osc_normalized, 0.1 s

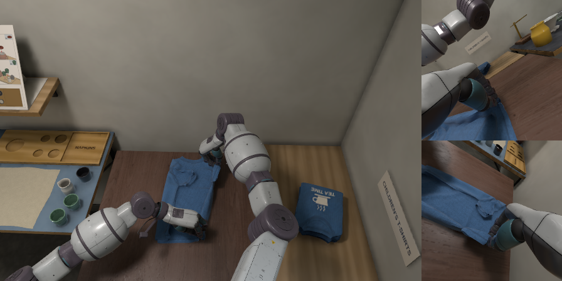R 901 -336 93, -9 -25 -97, 35 90 -26, 0, tips 21 49 154, 28 68 154, 4 58 153. L 606 -236 56, -5 -38 -92, 15 91 -38, 0, tips 21 -49 154, 30 -64 155, 5 -62 154. Base. Camera 55 -253 1218, 66 -5 -75, -10 -100 -2

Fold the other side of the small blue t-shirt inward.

[0.006, 0.058, 0.003, -0.042, 0.018, 0.012, 1.00, 0.000, 0.000, 0.000, 0.000, 0.000, 0.000, 0.000, 0.000, 0.000, 0.001, 0.028, 0.002, -0.053, 0.008, 0.000, 0.99, 0.000, 0.000, 0.000, 0.000, 0.000, 0.000, 0.000, 0.000, 0.000, 0.000, 0.000, 0.000]
